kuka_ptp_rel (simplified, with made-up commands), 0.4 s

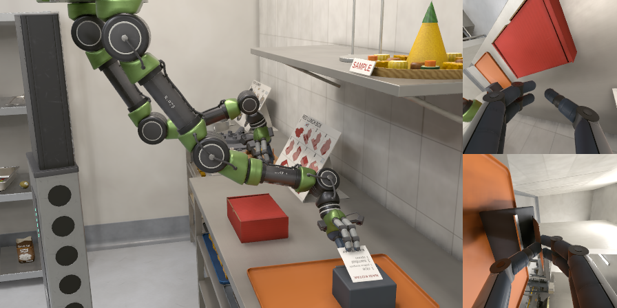R joints 20 27 50 -41 -77 95, 526 -602 975, -26 -95 -18, -5 -17 98, 0, tips 0 -5 145, 12 7 147, -12 8 146. L joints -23 23 87 -6 -86 -108, 592 -63 1047, -8 -54 -84, 72 55 -42, 14, tips 0 16 145, 12 -15 146, -12 -15 147. Torso joints 773. Base. Camera -265 -1563 1571, 41 87 -27, 90 -44 -3

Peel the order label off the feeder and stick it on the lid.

R: PTP_REL {A1 -4.48, A2 -8.79, A3 19.51, A4 1.16, A5 -7.91, A6 -10.42}
L: PTP_REL {A1 0.02, A2 -0.04, A3 0.09, A4 0.02, A5 -0.03, A6 -0.02}
L: GRIP(14.2)
